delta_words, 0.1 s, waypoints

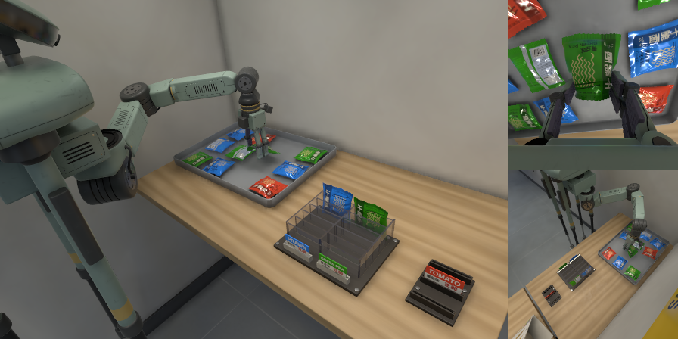R -61 544 1008, -1 100 0, 62 1 -78, 57. Base. Camera 1438, -7 53 85, 99 12 0

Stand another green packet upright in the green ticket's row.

R right 0 tipaway 0 close 1 B500500500
